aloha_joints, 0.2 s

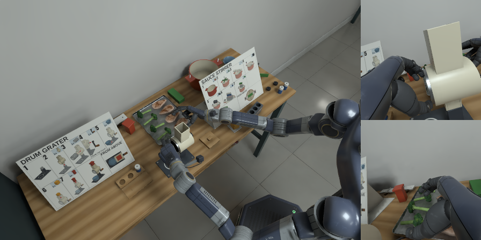R joints 21 41 -41 71 12 -25 72, 739 -108 119, 59 65 -48, 80 -52 29, 79, tips 15 -1 124, 23 94 125, 6 94 125, -10 40 66, -21 39 59. L joints 26 58 -50 63 80 -42 -16, 701 64 143, 24 -58 -78, -80 33 -50, 52, tips 15 -14 124, 24 -80 125, 6 -80 125, -10 -40 66, -22 -39 59. Torso joints 569. Base. Camera 421 579 1173, 24 -53 -81, -92 -40 -1
[0.459, 1.004, -0.865, 1.100, 1.398, -0.727, -0.279, 0.54, 0.015, -0.014, 0.124, 0.024, -0.080, 0.125, 0.006, -0.080, 0.125, -0.010, -0.040, 0.066, -0.022, -0.039, 0.059, 0.374, 0.715, -0.716, 1.232, 0.213, -0.433, 1.252, 0.83, 0.015, -0.001, 0.124, 0.023, 0.094, 0.125, 0.006, 0.094, 0.125, -0.010, 0.040, 0.066, -0.021, 0.039, 0.059, 0.569, 0.000, 0.000, 0.000]

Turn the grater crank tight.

[0.453, 1.004, -0.869, 1.103, 1.400, -0.731, -0.282, 0.54, 0.015, -0.014, 0.125, 0.026, -0.080, 0.125, 0.006, -0.080, 0.125, -0.010, -0.040, 0.065, -0.021, -0.039, 0.060, 0.338, 0.560, -0.665, 1.277, 0.078, -0.370, 1.273, 0.83, 0.015, -0.001, 0.124, 0.023, 0.094, 0.125, 0.006, 0.094, 0.125, -0.010, 0.040, 0.065, -0.021, 0.039, 0.059, 0.569, 0.000, 0.000, 0.000]
